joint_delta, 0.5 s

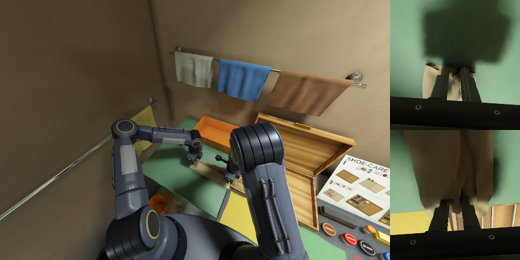R joints -48 59 -41 110 33 31 -84, 410 -78 14, -1 1 -100, 97 -26 -1, 18. L joints 29 65 52 100 -78 69 -44, 470 136 14, -1 0 -100, 97 -26 -1, 17. Torso joints 579. Base. Head 15 45. Camera 50 22 735, 68 18 -71, 26 -97 0

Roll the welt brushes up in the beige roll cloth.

R503502504502502492498486 L500501497499498499499487 B500500500 E501500
